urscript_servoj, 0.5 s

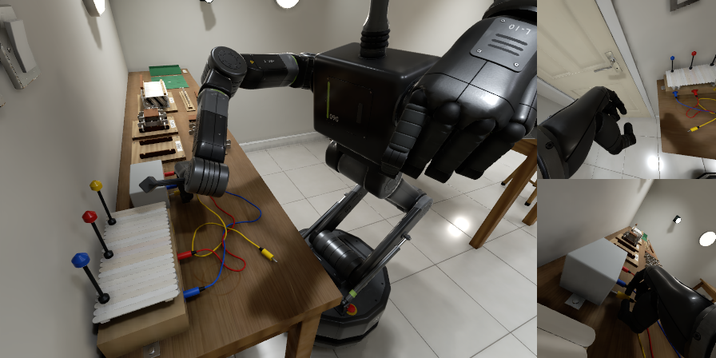R joints 108 -5 -125 63 -90 115 -18, 549 -118 21, 8 -36 -93, -18 -92 34, 1, tips 18 35 106, 19 57 108, 7 44 65, -10 43 57, -22 41 52. L joints -1 110 45 111 101 -79 55, 441 344 312, 6 -22 -97, -96 -27 0, 8, tips 17 -30 107, 18 -63 108, 6 -43 74, -10 -40 66, -21 -39 60. Torso joints 184. Base. Camera 672 456 450, -47 -68 -57, -83 55 2
servoj([1.8794, -0.0856, -2.1733, 1.1016, -1.5752, 2.0140, -0.3152]) # right
rq_move(253) # right
set_thumb([0.018, 0.035, 0.106]) # right
set_index([0.019, 0.057, 0.108]) # right
set_middle([0.007, 0.044, 0.065]) # right
set_ring([-0.010, 0.043, 0.057]) # right
set_little([-0.022, 0.041, 0.052]) # right
servoj([-0.0178, 1.9282, 0.7864, 1.9341, 1.7623, -1.3856, 0.9584]) # left
rq_move(233) # left
set_thumb([0.017, -0.030, 0.107]) # left
set_index([0.018, -0.063, 0.108]) # left
set_middle([0.006, -0.043, 0.074]) # left
set_ring([-0.010, -0.040, 0.066]) # left
set_little([-0.021, -0.039, 0.060]) # left
set_torso([0.184])
set_base([0.000, 0.000, 0.0000])

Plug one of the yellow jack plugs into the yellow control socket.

servoj([1.8745, -0.0918, -2.1791, 1.0758, -1.5839, 2.0089, -0.3360]) # right
rq_move(254) # right
set_thumb([0.019, 0.040, 0.104]) # right
set_index([0.020, 0.051, 0.105]) # right
set_middle([0.007, 0.044, 0.064]) # right
set_ring([-0.010, 0.043, 0.056]) # right
set_little([-0.022, 0.042, 0.051]) # right
servoj([-0.0196, 1.9298, 0.7861, 1.9328, 1.7625, -1.3839, 0.9580]) # left
rq_move(232) # left
set_thumb([0.017, -0.029, 0.106]) # left
set_index([0.017, -0.064, 0.108]) # left
set_ring([-0.010, -0.040, 0.065]) # left
set_base([0.000, 0.000, 0.0001])
